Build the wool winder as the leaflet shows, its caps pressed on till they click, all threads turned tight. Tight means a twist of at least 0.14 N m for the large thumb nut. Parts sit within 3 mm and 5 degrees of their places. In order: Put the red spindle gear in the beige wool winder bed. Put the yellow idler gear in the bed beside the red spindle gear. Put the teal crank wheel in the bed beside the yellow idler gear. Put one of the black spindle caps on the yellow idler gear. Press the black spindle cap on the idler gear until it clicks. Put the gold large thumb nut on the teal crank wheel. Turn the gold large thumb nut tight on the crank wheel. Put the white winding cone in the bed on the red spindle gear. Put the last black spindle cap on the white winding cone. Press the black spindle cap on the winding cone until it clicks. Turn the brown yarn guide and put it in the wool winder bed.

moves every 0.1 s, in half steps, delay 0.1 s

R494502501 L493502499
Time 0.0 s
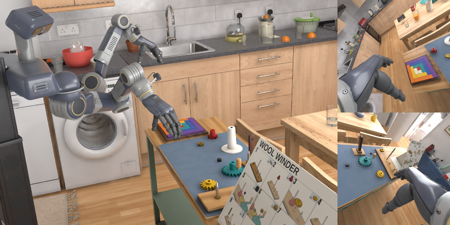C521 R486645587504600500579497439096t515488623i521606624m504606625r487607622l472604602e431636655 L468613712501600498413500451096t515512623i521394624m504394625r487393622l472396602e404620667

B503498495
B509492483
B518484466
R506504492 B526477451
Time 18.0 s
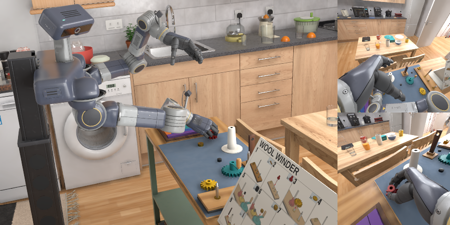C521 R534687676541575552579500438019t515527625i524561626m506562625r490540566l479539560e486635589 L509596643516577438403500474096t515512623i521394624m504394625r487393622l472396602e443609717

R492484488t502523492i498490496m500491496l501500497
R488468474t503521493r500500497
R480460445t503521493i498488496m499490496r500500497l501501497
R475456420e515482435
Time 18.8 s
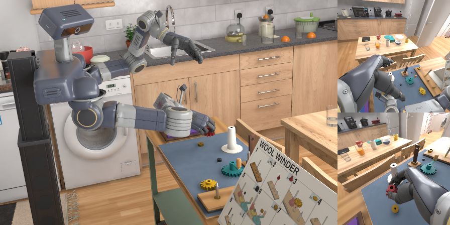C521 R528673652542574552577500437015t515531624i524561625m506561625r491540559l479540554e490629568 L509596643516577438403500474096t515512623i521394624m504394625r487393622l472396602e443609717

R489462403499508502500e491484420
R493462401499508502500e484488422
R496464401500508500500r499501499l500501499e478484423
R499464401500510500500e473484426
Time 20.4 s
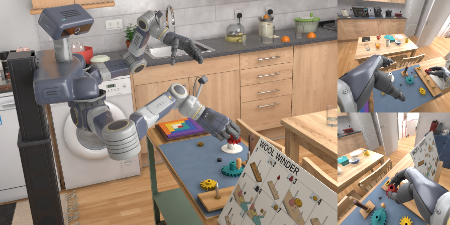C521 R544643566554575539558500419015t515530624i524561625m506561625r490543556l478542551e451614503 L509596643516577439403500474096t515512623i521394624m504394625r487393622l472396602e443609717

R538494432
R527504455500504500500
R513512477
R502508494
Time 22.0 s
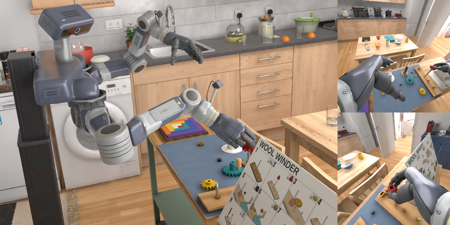C521 R552644552556574537555500417015t515530624i524561625m506561625r490543556l478542551e446616501 L509596643516577439403500474096t515512623i521394624m504394625r487393622l472396602e443609717

R493504499497500503500
R493506499
R494506501
R497508500t505521493i497487496
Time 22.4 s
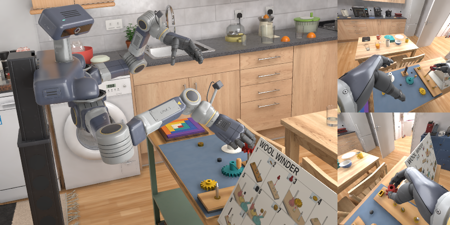C521 R552645552555576536555500417015t515530624i524561625m506561625r490543556l478542551e446616501 L509596643516577439403500474096t515512623i521394624m504394625r487393622l472396602e443609717

R497508500
R496510499
R494512501t502521493i498487495m500493497
R494512501e543500520
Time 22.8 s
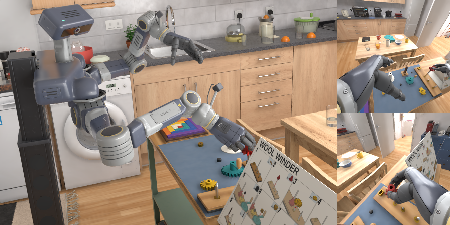C521 R552647552555576536555500417015t517530624i523562626m506560625r490543556l478542551e446617501 L510596643516577439403500474096t515512623i521394624m504394625r487393622l472396602e443609717

R496510499e543500523
R496510499
hold
hold
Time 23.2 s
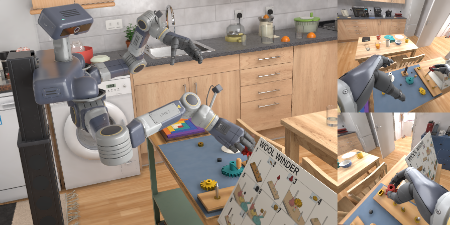C521 R552648552555575536555499417015t517530624i524561625m506560624r490543556l478542551e446617501 L509596643516577438403500474096t515512623i521394624m504394625r487393622l472396602e443609717

hold
R496506499
R497502500t500521493
hold
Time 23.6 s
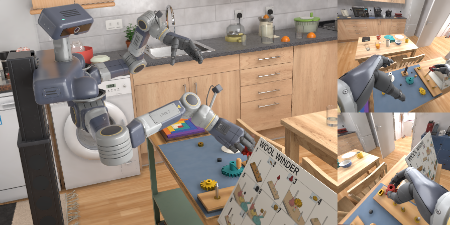C521 R552648552555576536555499417016t517530624i523561625m506560624r490543556l478542551e446617501 L509596643516577438403500474096t515512623i521394624m504394625r487393622l472396602e443609717

R500502500
R497502500
R494504501
R493504499
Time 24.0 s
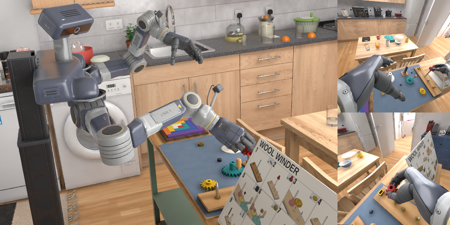C521 R552648552555576536555499417016t516530624i523561625m506560625r490543556l478542551e447617501 L509596643516577439403500474096t515512623i521394624m504394625r487393622l472396602e443609717

R491504498
R493504496
R495504496
R498504496
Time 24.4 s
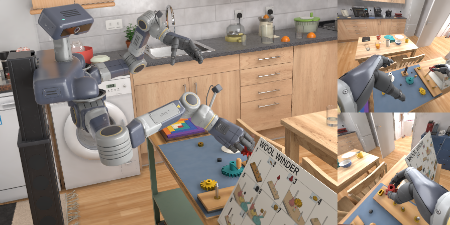C521 R551648552555576536555499417016t516530624i523561625m506560625r490543556l478542551e446617500 L509596643516577439403500474096t515512623i521394624m504394625r487393622l472396602e443609717

R501504496
R501504498
hold
R497498503
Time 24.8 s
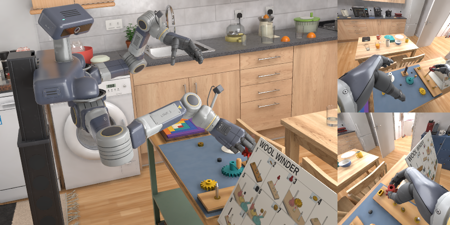C521 R552648552554576536555500417015t516530624i523561625m506560625r490543556l478542551e446617501 L510596643516577439403500474096t515512623i521394624m504394625r487393622l472396602e443609717

R496498505
R496502502
R493504499
R493504499
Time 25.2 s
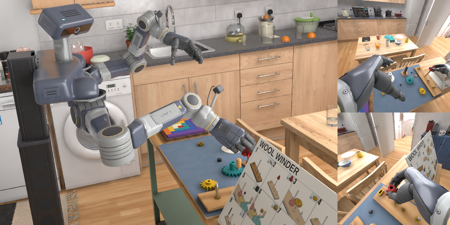C521 R552649552555576536555500417016t515530624i523561625m506561625r490543556l478542551e446618501 L509596643516577439403500474096t515512623i521394624m504394625r487393622l472396602e443609717

hold
hold
hold
R496516502497506503500
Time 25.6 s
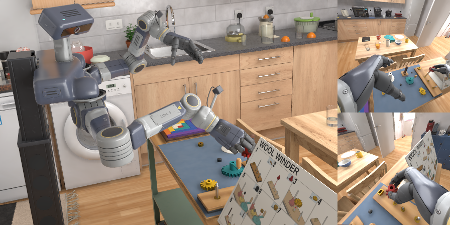C521 R552649552555576536555500417016t515530624i523561625m506561625r490543556l478542551e446618501 L509596643516577439403500474096t515512623i521394624m504394625r487393622l472396602e443609717

R497536503498510506500e564506532
R499556504499508504500
R499566502
R494572501e538546526
